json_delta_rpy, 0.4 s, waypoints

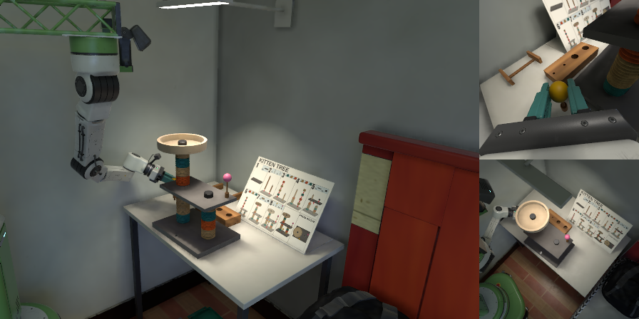R 657 360 877, 84 -29 -46, -33 -94 0, 32. Base. Camera 300 -1257 1541, 38 87 -31, 92 -39 4

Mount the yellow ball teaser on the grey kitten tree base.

{"arm": {"position": {"x": 0.4, "y": 0.2, "z": 0.1}, "grip": 0.30}, "base": {"forward": -7.1, "left": -7.3, "turn_left": 0.0}}
